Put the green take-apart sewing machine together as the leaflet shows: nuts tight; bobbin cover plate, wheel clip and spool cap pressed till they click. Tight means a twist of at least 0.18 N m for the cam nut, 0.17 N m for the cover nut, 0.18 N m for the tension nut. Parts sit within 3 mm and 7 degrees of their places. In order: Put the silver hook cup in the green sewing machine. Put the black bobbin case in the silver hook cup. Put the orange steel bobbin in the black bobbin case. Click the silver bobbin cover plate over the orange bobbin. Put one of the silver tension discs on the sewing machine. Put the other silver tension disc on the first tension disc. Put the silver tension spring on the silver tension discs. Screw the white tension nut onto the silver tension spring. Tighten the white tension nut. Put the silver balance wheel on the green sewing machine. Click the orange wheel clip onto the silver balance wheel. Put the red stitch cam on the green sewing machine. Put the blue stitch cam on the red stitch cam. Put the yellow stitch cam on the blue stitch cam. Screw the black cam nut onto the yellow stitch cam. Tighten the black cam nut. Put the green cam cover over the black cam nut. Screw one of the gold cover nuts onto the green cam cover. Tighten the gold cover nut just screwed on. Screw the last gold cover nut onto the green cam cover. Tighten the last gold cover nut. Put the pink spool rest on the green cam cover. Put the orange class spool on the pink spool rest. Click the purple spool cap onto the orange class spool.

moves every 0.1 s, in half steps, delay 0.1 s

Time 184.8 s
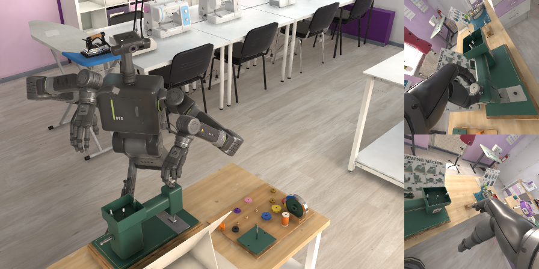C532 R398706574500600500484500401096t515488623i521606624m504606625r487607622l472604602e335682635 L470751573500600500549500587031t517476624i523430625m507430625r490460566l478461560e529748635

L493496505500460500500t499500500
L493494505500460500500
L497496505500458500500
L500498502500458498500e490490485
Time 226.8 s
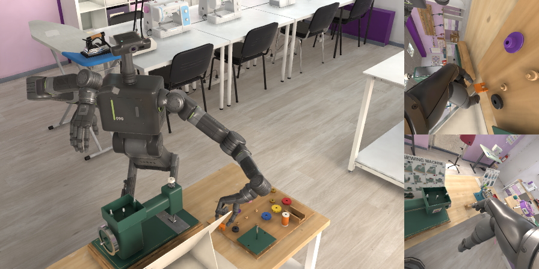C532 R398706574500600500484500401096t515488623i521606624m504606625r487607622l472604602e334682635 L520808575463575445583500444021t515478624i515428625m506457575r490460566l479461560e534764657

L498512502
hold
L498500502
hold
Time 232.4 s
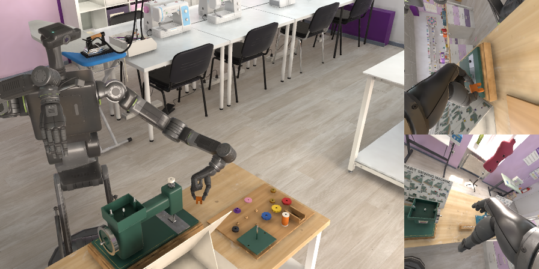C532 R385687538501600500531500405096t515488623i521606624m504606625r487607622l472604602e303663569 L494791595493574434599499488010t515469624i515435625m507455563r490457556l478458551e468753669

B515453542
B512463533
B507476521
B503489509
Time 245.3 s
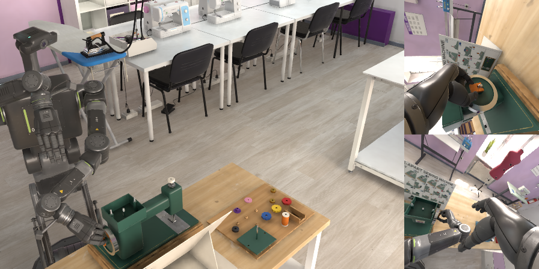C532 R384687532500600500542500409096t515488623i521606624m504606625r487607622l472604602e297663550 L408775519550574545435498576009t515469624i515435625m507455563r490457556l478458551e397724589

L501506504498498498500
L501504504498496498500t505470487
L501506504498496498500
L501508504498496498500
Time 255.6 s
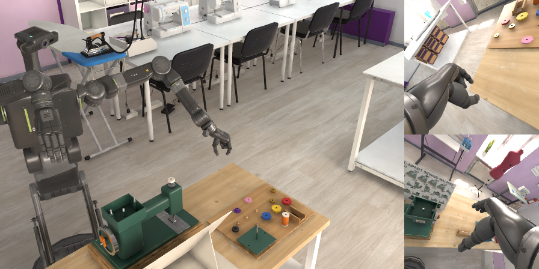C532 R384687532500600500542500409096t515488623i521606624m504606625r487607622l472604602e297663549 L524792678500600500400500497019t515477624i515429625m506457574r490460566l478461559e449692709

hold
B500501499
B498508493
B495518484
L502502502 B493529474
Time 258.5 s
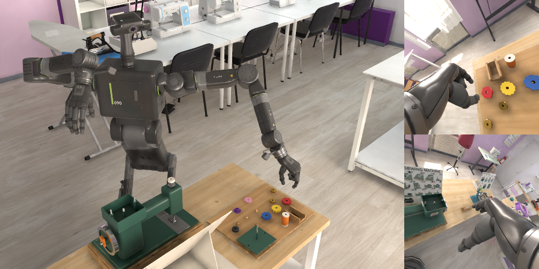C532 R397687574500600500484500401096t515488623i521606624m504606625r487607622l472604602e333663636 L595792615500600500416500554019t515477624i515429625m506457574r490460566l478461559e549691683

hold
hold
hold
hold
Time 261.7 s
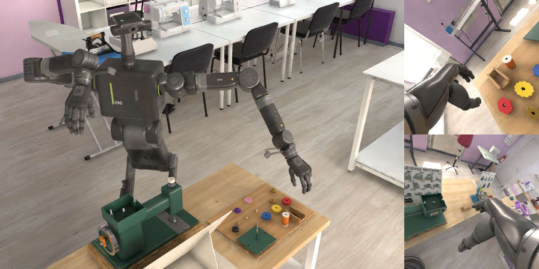C532 R396687573500600500483500401096t515488623i521606624m504606625r487607622l472604602e335663637 L606790608519598493455515588054t516487624i524416625m506419625r490460566l478461559e551695681

L512508502498538484500
L509516507500538484500
L498526512500538484500
L488532516498530486500
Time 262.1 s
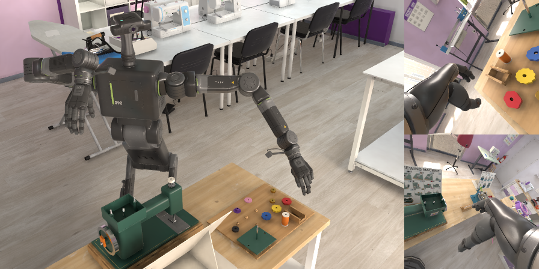C532 R396687573500600500483500401096t515488623i521606624m504606625r487607622l472604602e335663637 L609793609528595485483520596053t515487624i524419625m506419625r490460566l478461559e552701683

L478532517498502498500
L472530518499478508500
L472524514502464516500
L477514510502462516500
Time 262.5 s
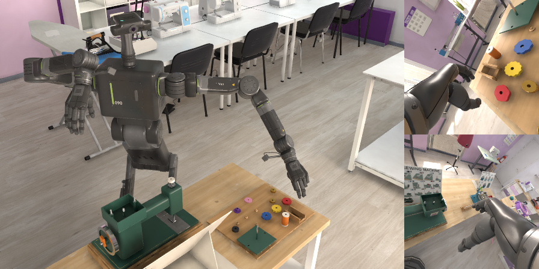C532 R396687573500600500483500401096t515488623i521606624m504606625r487607622l472604602e335663637 L605800612528595485481521596053t515487624i524419625m506419625r490460566l478461559e552706685

L483508505502462516500
L483510505502460516500e488566550
L482508503502462516500e486570539
L482508503500462516500e483564531
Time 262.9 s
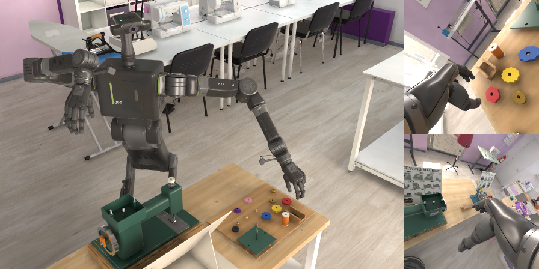C532 R396687573500600500483500401096t515488623i521606624m504606625r487607622l472604602e335663637 L602803613521597492457516589053t515487624i524419625m506419625r490460566l478461559e551714694

L484506502500462516500e486552514
L484506502502460516500
L484506502502462516500
L484508504502464514500
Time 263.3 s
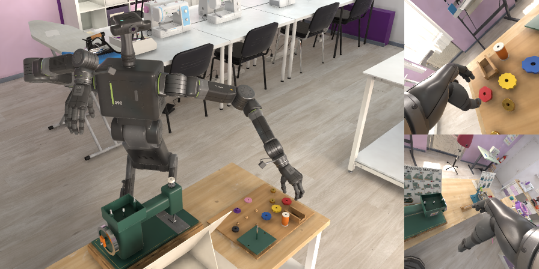C532 R396687573500600500483500401096t515488623i521606624m504606625r487607622l472604602e335663637 L598805614509600498431508572053t515487624i524419625m506419625r490460566l478461559e548725699

L484508502502468514500
L488506502502474510500e493526491
L494508503501482506500e476560502
L494516503501490504500e464584504
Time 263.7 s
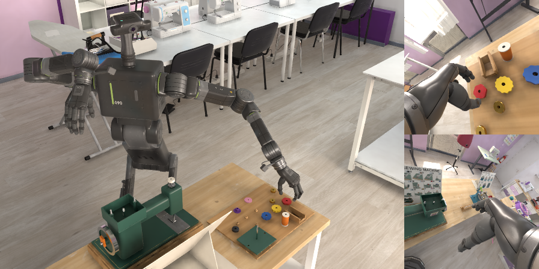C532 R396687573500600500483500401096t515488623i521606624m504606625r487607622l472604602e335663637 L596807615501600500417501556053t515487624i524419625m506419625r490460566l478461559e547729697

L492512501e472560500
L494504499
hold
hold
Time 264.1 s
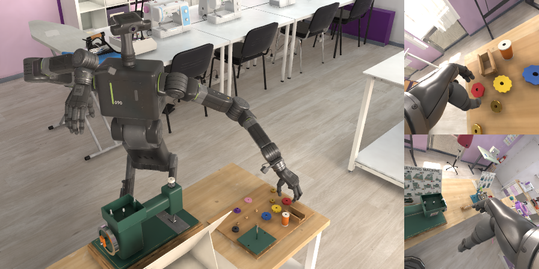C532 R397687573500600500483500401096t515488623i521606624m504606625r487607622l472604602e335663637 L595809615500600500416500554053t515487624i524419625m506419625r490460566l478461559e542741698

hold
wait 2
L498504500
L500512500
L500516500
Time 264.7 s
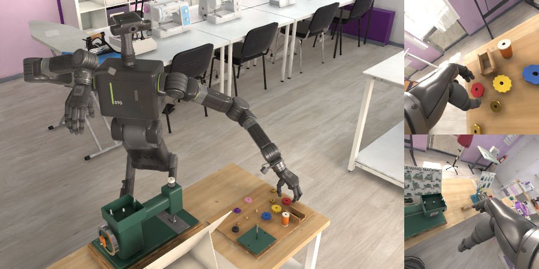C532 R396687573500600500483500401096t515488623i521606624m504606625r487607622l472604602e335663637 L595810615500600500416500554053t515487624i524419625m506419625r490460566l478461559e542741698

L500516500e491518493
L498514500e489524494
L496512501e489522496
Le493512497
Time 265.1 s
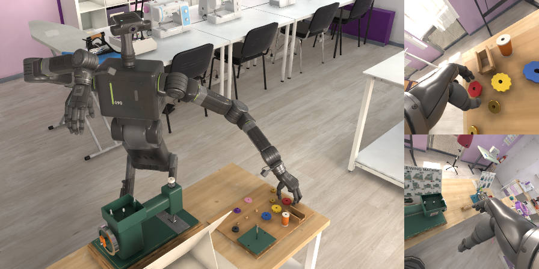C532 R396687573500600500483500401096t515488623i521606624m504606625r487607622l472604602e335663637 L595814615500600500416500554053t515487624i524419625m506419625r490460566l478461559e540744696

hold
hold
L498498500
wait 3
L500496502
hold
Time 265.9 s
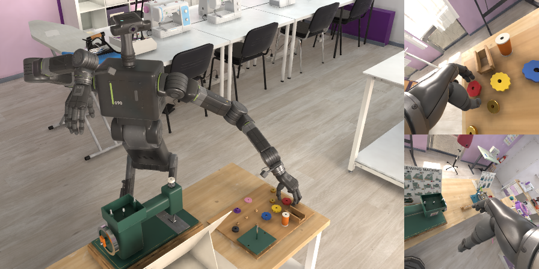C532 R396687573500600500483500401096t515488623i521606624m504606625r487607622l472604602e335663637 L595815615500600500416500554053t515487624i524419625m506419625r490460566l478461559e539745696

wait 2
Lt500497500i500503500m500503500
Lt500492500i500508500m500508500
Lt500499500i500502500m500502500
Lt500494500i500503500m500502500r500500499
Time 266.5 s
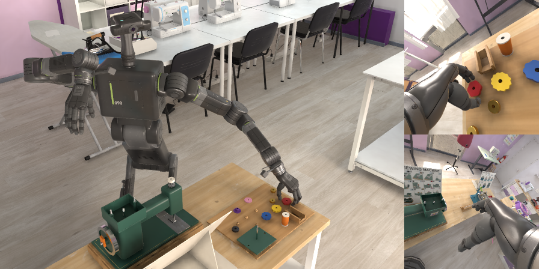C532 R396687573500600500483500401096t515488623i521606624m504606625r487607622l472604602e335663637 L595815615500600500416500554048t515485624i524422625m506422625r490460566l478461559e539745696

Lt500499500i500502500m500502500r500500501
Lt500496500i500505500m500505500
Lt500496500i500505500m500505500r500500501
Lt500499500i500501500m500502500
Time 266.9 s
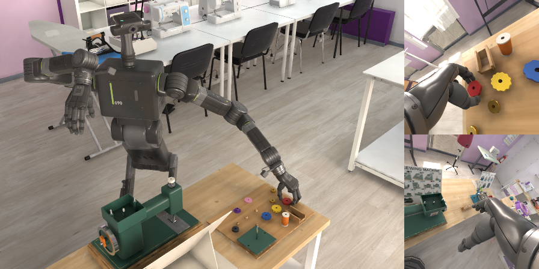C532 R396687573500600500483500401096t515488623i521606624m504606625r487607622l472604602e335663637 L595815615500600500416500554041t515481625i524426626m506426625r490460566l478461559e539745696

Lt500494499i499502499m500501499r500500499
Lt501488498i499505499m500504499r500500497l501499498
Lt501485497i499507499m500506498
Lr500500497l501499497
Lt501486497i499509498m500507498r500500497
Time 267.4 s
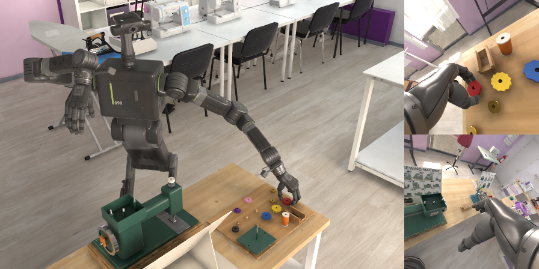C532 R396687573500600500483500401096t515488623i521606624m504606625r487607622l472604602e335663637 L595815615500600500416500554037t515479624i524426626m506428625r490460564l479460557e539745696

Ll501500498
Lr500500497l500500498
Ll500500498
L498488500
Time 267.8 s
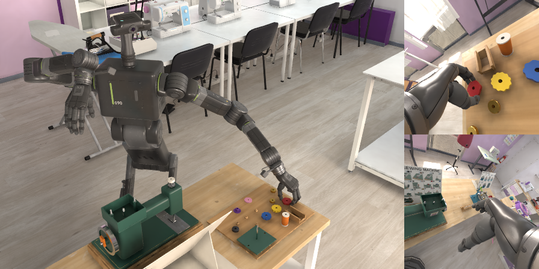C532 R396687573500600500483500401096t515488623i521606624m504606625r487607622l472604602e335663637 L595815615500600500416500554037t515479624i524427625m506428625r490460561l479460555e539745696

L498472500500502498500t502485497i499508499r500499497l500499498
L493454497497508496500
L485444496497516492500
L478438491496524488500r500499498l500499498
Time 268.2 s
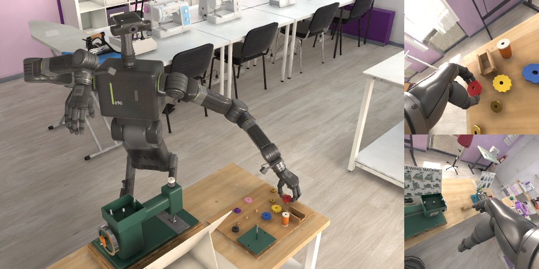C532 R396687573500600500483500401096t515488623i521606624m504606625r487607622l472604602e335663637 L595809615502600499418502557037t515479624i524427625m506428625r490459558l478459553e540743698

L472432490493532483500
L468430487493534483500
L466432487493536481500t501485497r500499499
L465434485493536481500e499480533
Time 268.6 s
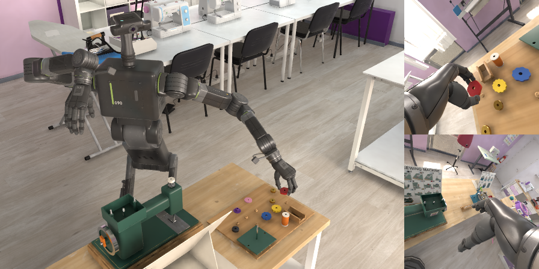C532 R396687573500600500483500401096t515488623i521606624m504606625r487607622l472604602e335663637 L590796612512599494433513573037t515479624i524427625m506428625r490458556l478458551e541739706

L466440487493536483500e499480531
L464440487493536483500
L464442487495536481500
L463444485495536481500
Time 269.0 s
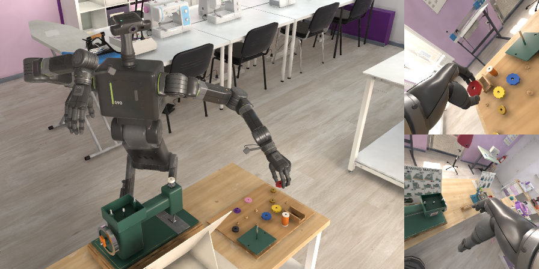C532 R396687573500600500483500401096t515488623i521606624m504606625r487607622l472604602e335663637 L583784609522596485455524586037t515479624i524427625m506428625r490458556l478458551e541734712

L465446485495536481500
L465446485495536481500
L463446485495534481500e508458513
L461446486495534481500e508456511
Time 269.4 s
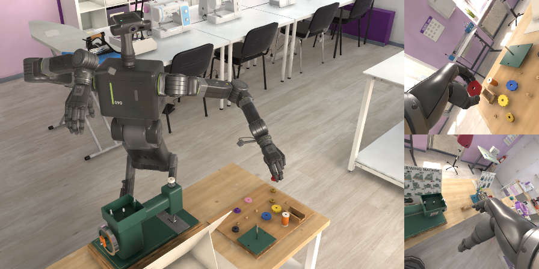C532 R396687573500600500483500401096t515488623i521606624m504606625r487607622l472604602e335663637 L577773606531592475482531593037t515479624i524427625m506428625r490458556l478458551e542726716

L461446486495534481500e509450507
L459446486497536480500e511440504
L457448484497536480500
L455446483497536480500
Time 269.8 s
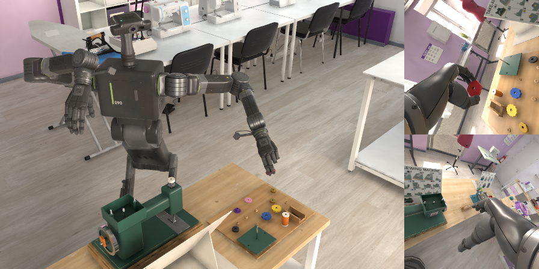C532 R396687573500600500483500401096t515488623i521606624m504606625r487607622l472604602e335663637 L570762603536586465509535593037t515479624i524427625m506428625r490458556l478458551e544717718

L455446481497534480500
L450442479497534478500
L444440478499534478500e505420481
L437438475501534478500e503440483
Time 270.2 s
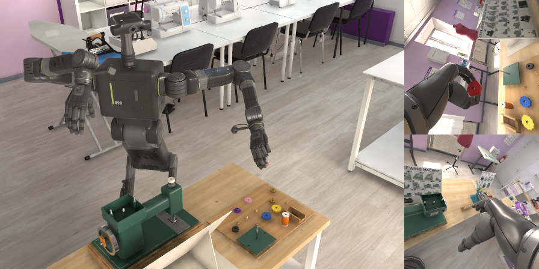C532 R396687573500600500483500401096t515488623i521606624m504606625r487607622l472604602e335663637 L561751599538580454536533587037t515479624i524427625m506428625r490458556l478458551e546702717

L431434472501534478500
L422432467503532479500
L413430463503528481500
L407432460506522485500
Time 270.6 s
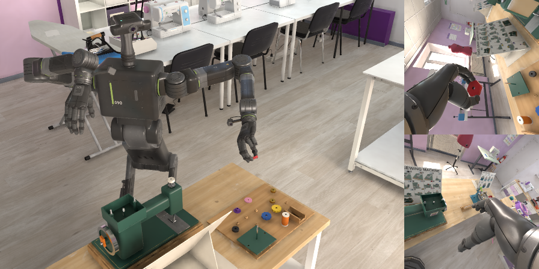C532 R396687573500600500483500401096t515488623i521606624m504606625r487607622l472604602e335663637 L547738593538575446559525577037t515479624i524427625m506428625r490458556l478458551e546693713

L405436460509514491500
L401440459512508496500
L398444455512500500500
L398452453513494504500
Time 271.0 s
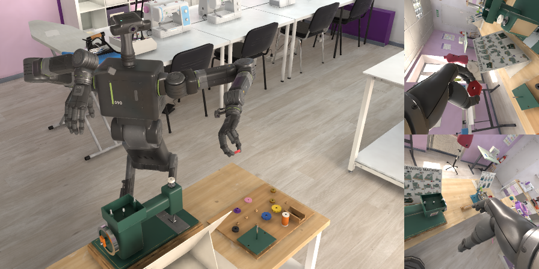C532 R396687573500600500483500401096t515488623i521606624m504606625r487607622l472604602e335663637 L528726585538576448567516572037t515479624i524427625m506428625r490458556l478458551e549692702

L395460451516488510500
L393468450516482514500
L391474448519476517500
L395482449519474521500
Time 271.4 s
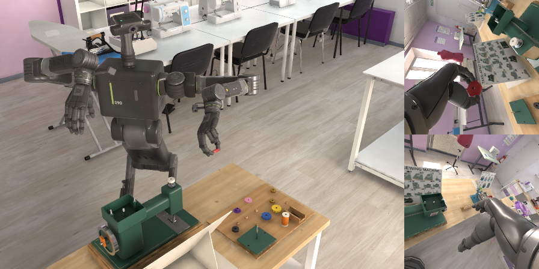C532 R396687573500600500483500401096t515488623i521606624m504606625r487607622l472604602e335663637 L507719575536584460559513580037t515479624i524427626m506428625r490458556l478458551e551698677

L398488453518472524500e446532348
L402494454518472524500e439520368
L406500458516472522500e431510383
L409508459516472524500e432510401
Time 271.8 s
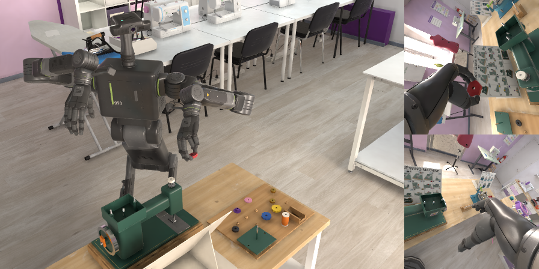C532 R396687573500600500483500401096t515488623i521606624m504606625r487607622l472604602e335663637 L488718566528594478540509591037t515479624i524427626m506428625r490458556l478458551e542705646

L408512457514472524500
L410518455514472524500
L408524455512472526500
L404530454512474524500
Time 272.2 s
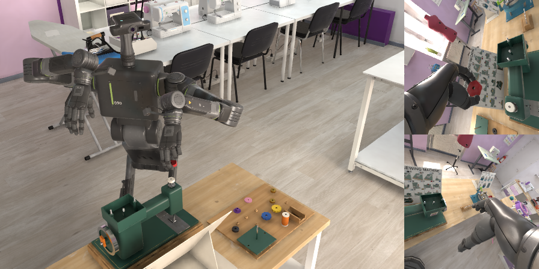C532 R396687573500600500483500401096t515488623i521606624m504606625r487607622l472604602e335663637 L469721557514599493520504598037t515479624i524427626m506428625r490458556l478458551e527707627

L404536452510476523500
L402542452507482517500
L404546456
L406552458
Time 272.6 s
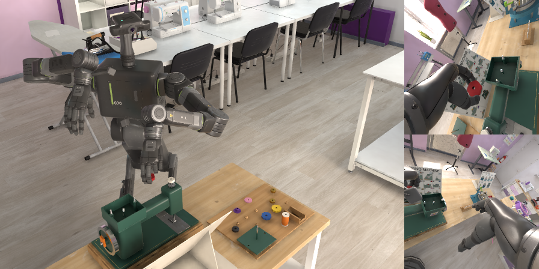C532 R396687573500600500483500401096t515488623i521606624m504606625r487607622l472604602e335663637 L449729547500600500505500600037t515479624i524427625m506428625r490458556l478458551e512711615

L410558457498500500500e426514469
L421560462e432518476
L439558469e445520484
L457554480
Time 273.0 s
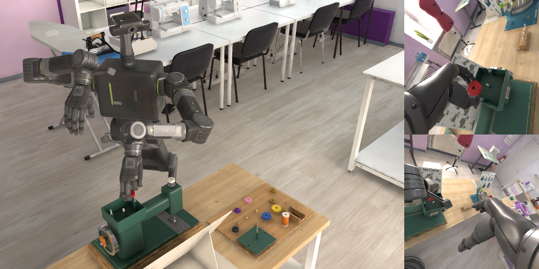C532 R396687573500600500483500401096t515488623i521606624m504606625r487607622l472604602e335663637 L433741539500600501505499600037t515479624i524427626m506428625r490458556l478458551e497714609

L478544491
L491530497
hold
hold
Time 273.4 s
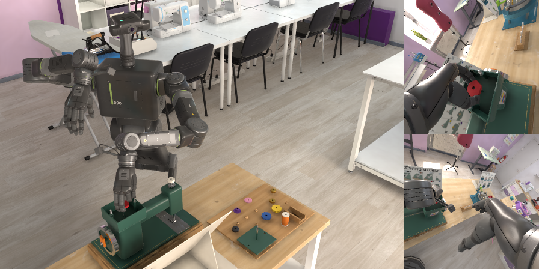C532 R396687573500600500483500401096t515488623i521606624m504606625r487607622l472604602e335663637 L428749536500600500505500600037t515479624i524427626m506428625r490458556l478458551e491719608

hold
hold
hold
L499498504
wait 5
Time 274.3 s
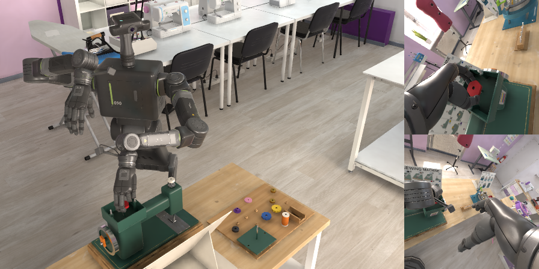C532 R396687573500600500483500401096t515488623i521606624m504606625r487607622l472604602e335663637 L428750536500600500505500600037t515479624i524427626m506428625r490458556l478458551e491719608

hold
L500500502
L500504502
L498508502
L498508502
L498506502
